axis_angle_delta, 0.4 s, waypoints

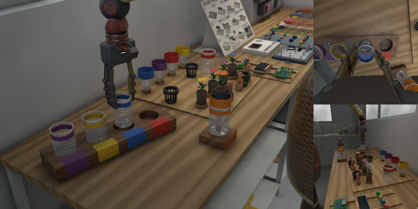R 517 476 148, 0 1 -100, 3 -100 -1, 56. Base. Camera -303 927 614, 72 -51 -47, -59 -81 -3

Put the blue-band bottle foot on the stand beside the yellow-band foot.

position: 0.0 0.1 -1.6; gripper: 5.4
base: 0.0 0.1 0.0
